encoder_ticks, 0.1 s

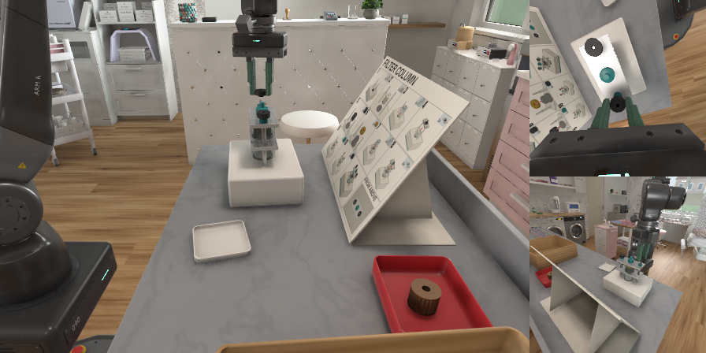R joints -39 30 60 0 90 -38, 517 281 216, 0 0 -100, -97 23 0, 27. Torso joints 360. Base. Camera 547 -520 413, -3 88 -47, 100 2 -2
1609,2387,2729,2048,3077,1611,27,360,0,0,2048

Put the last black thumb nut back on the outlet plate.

1611,2389,2734,2048,3071,1615,0,360,0,0,2048
